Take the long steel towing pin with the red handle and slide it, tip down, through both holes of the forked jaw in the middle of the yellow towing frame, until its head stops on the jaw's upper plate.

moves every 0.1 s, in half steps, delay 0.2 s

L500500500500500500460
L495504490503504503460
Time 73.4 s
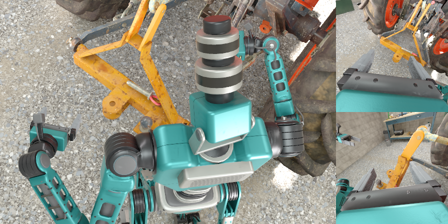C563 R568759441404527504505505600094e647783382 L455763371516548586599497483094e485781279

L488512474505512508460
L497526480507520515460
L519544501508524518460
L537554520509526521462
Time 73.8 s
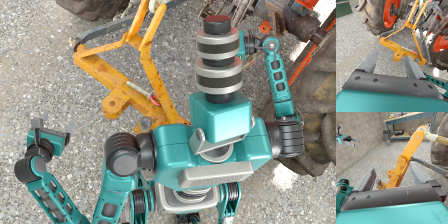C563 R568759441404527504505505600094e647783382 L454765367519547586597502477071e487782279

L546554532511528521500
L549550540511528521500
L551546540509528521500
L551544540509528522500
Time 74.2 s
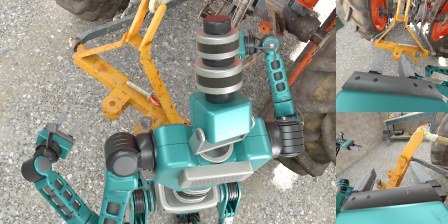C563 R568759441404527504505505600094e647783382 L462776372530543585589519459035e495786283

L551546540509528522500
L551544540511528521500e516516525
L551544540511526521500e514516526
L551544540509526521500e506514524
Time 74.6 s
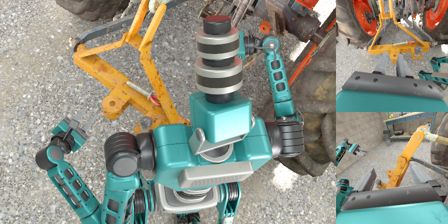C563 R568759441404527504505505600094e647783382 L474786382541543581574537443028e499790288

L551544540509528521500e500512523
L549542540511528521500e497512525
L549544540511528521500e495512524
L551544540509528521500e494512528
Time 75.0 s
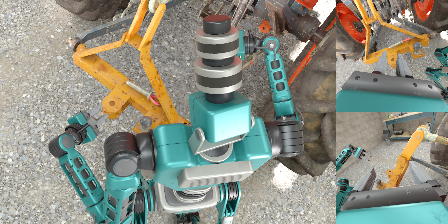C563 R568759441404527504505505600094e647783382 L487797392551544574551554433028e501794294

L551544540509528521500
L551542540511526521500
L552544538511526521500
L550544538509528521500
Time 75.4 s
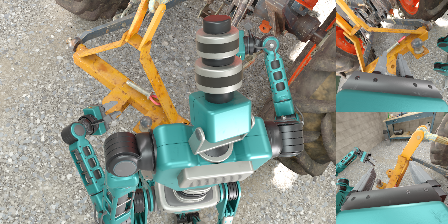C563 R568759441404527504505505600094e647783382 L497806400558546567529565430028e499796299

L550544538509528521500
L550544538511526521500
L550544538511526521500
L551544536509528521500
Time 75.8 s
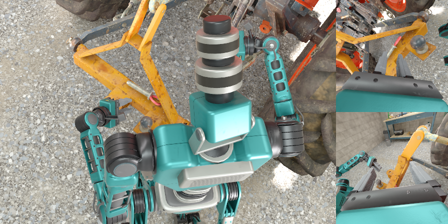C563 R568759441404527504505505600094e647783381 L509817410564552557500574433028e497799309

L549544535509526521500
L543540529508522518500
L534532523508518514500
L520520514505512508500
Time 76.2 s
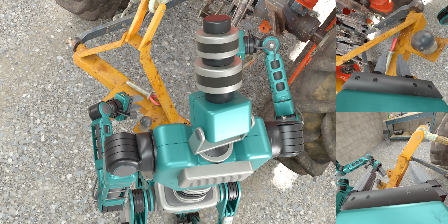C563 R568759441404527504505505600094e647783381 L520826417566558548476577440028e495800318

hold
L502500501499500502500
hold
hold
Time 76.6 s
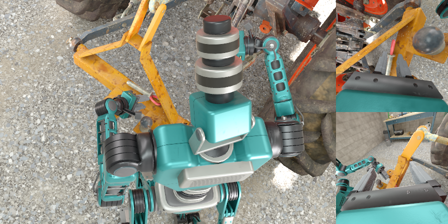C563 R568759441404527504505505600094e647783382 L523829419566559546470577444028e495801321

L502502501
L517518513
L535532526
L541534528
L534532523
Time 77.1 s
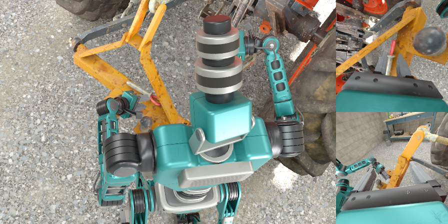C563 R568759441404527504505505600094e647783382 L524831420566560546470577443028e496801322

L531528520
L525524518500500500472
L517514511
L507506505
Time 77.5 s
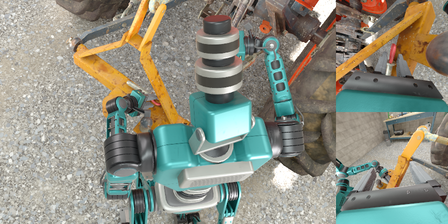C563 R568759441404527504505505600094e647783382 L532838426566560546470577443028e500801327

hold
hold
hold
hold
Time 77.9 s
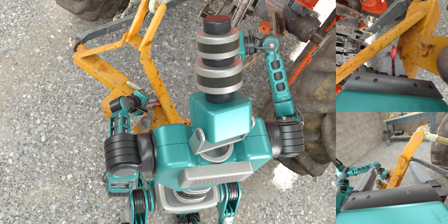C563 R568759441404527504505505600094e647783382 L535840427566560545470577443010e501801329

L488486493
L475470487501500498500
L459452485502496494500e486500480
L449442481500494487500e484500479
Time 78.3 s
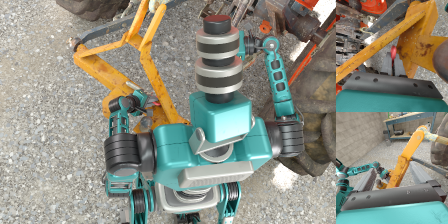C563 R568759441404527504505505600094e647783382 L532837425567559545471577443009e500801327

L451446484498490478500
L457454490496488471500
L460460494497486469500
L461462496497486469500
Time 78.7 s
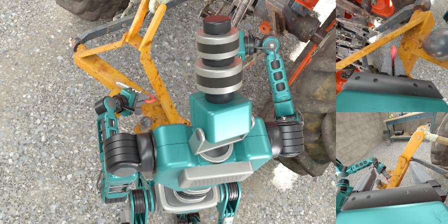C563 R568759441404527504505505600094e647783382 L523827422571552548484578440009e498801324

L463464497497486467500
L465468498495486466500
L465472498495486468500
L467474498495486468500
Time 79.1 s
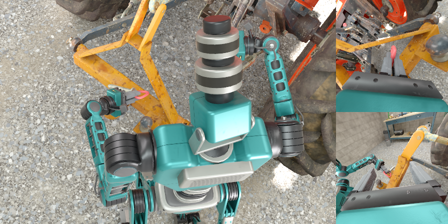C563 R568759441404527504505505600094e647783382 L513818421577533555514576436009e497801322

L467476498497486469500
L467476498497484469500
L468478499495484468500
L470482500495486466500
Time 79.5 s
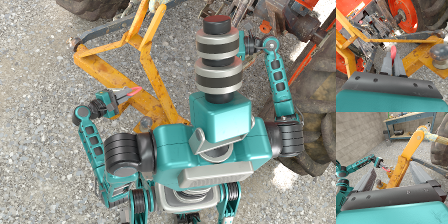C563 R568759441404527504505505600094e647783382 L507814421576518562536568436009e497801321

L472484500495486466500
L474484501495486468500
L475486499497486469500
L477488500497486469500
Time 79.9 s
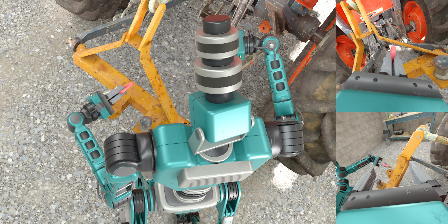C563 R568759441404527504505505600094e647783382 L500810421572502570559553438009e500801321

L478490501495486468500
L478490502495486466500e507498488
L480490501497486467500e497498480
L483492500495486468500e501496479
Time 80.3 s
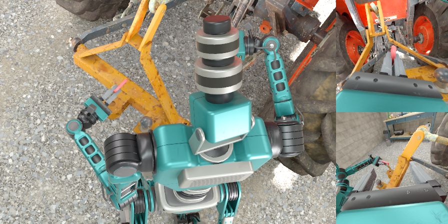C563 R568759441404527504505505600094e647783382 L494807421561487578578531445009e504801320

L487494501495486468500e512496485
L489494502496486471500e513498488
L491496501496488475500e504498484
L494494500499492480500e497498484
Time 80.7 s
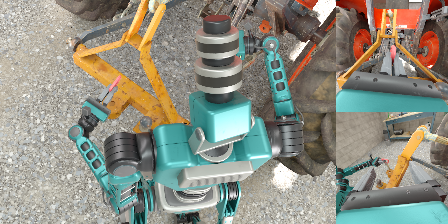C563 R568759441404527504505505600094e647783382 L491806421549478584587512452009e504800317

L496498500500496489500
hold
hold
hold
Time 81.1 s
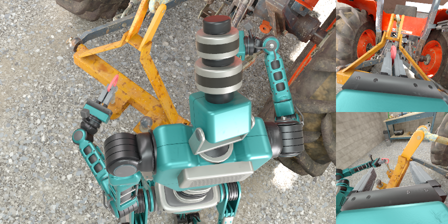C563 R568759441404527504505505600094e647783382 L490806421542474587590500457009e505800314

L502508501
L502518501
L500526500
L501532498
L500544500
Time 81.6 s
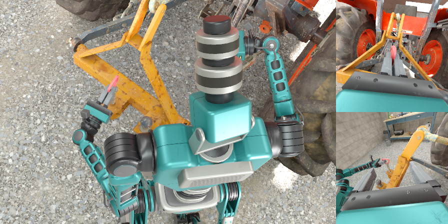C563 R568759441404527504505505600094e647783382 L490808422542474587590500457009e505800315

L502556501
L500566500
L500570500
L500568500
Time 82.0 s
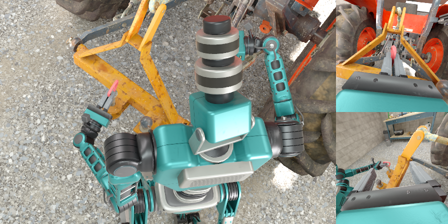C563 R568759441404527504505505600094e647783382 L490818421542474587590500456009e504801319

L500560500
L500546500
L500530500
L500518500
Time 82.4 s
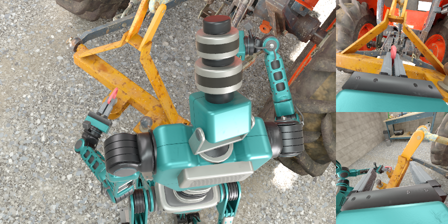C563 R568759441404527504505505600094e647783382 L490833421542474587590500457009e500802327

L502512501
hold
hold
L500508500
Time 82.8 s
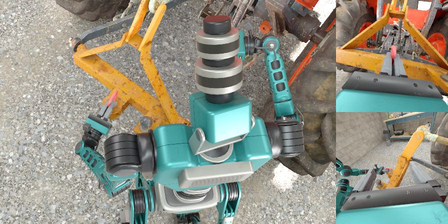C563 R568759441404527504505505600094e647783382 L490838421542473587590500456009e498801331

hold
L500508500497500501520
hold
hold
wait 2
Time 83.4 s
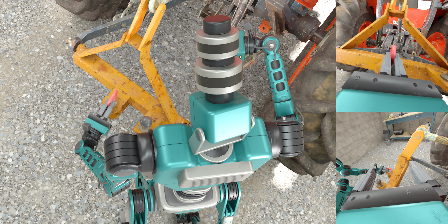C563 R568759441404527504505505600094e647783382 L490838421542474587590500456016e498801331

hold
L500502496498500499540
L491498479497500501540
L482494461495500502540
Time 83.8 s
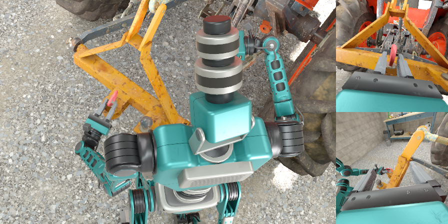C563 R568759441404527504505505600094e647783382 L490839421542474587590500456034e498801331

L476490450486500508540
L473486445477500511538
L473480445474500512500
L474476448474500512500
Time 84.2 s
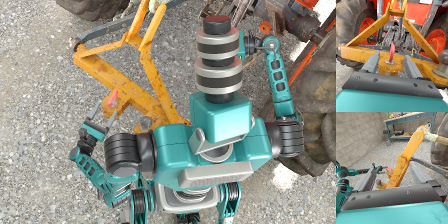C563 R568759441404527504505505600094e647783382 L486837413543483589590501456070e498801322

L477474453476500513500
L479472458479500511500
L485474467485500507500
L488476474490500505500
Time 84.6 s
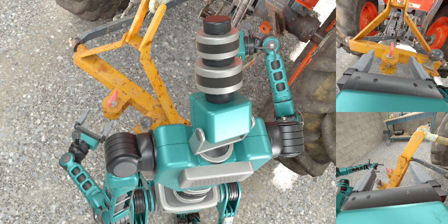C563 R568759441404527504505505600094e647783382 L480832402544505590590500456094e498797303

L493486485
hold
hold
hold
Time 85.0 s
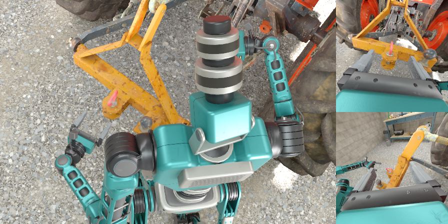C563 R568759441404527504505505600094e647783382 L478828397543512589590500456094e496793294

hold
hold
hold
hold
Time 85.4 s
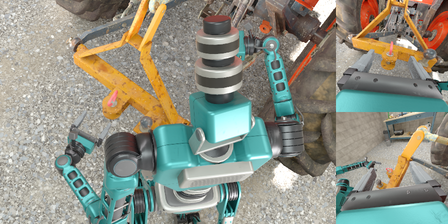C563 R568759441404527504505505600094e647783382 L478828397543512589590500456094e496793294

hold
hold
hold
hold
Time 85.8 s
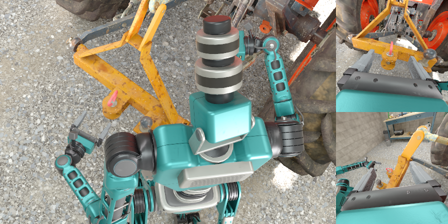C563 R568759441404527504505505600094e647783382 L478828397543512589590500456094e496793294

done
